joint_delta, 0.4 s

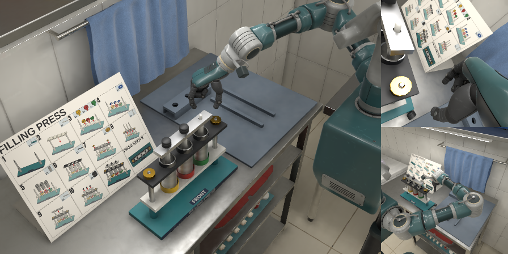R joints 101 40 -95 115 76 -53 40, 503 28 193, 0 8 -100, 73 68 5, 33, tips 15 10 124, 15 74 126, 6 43 75, -10 40 66, -21 39 59. Torso joints 640. Base. Camera -121 808 1036, 48 -55 -68, -76 -65 -1

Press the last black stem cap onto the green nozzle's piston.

R419572449600253479758485t501514499i501487498m501500498r500500498l499500499 T498 B500500500
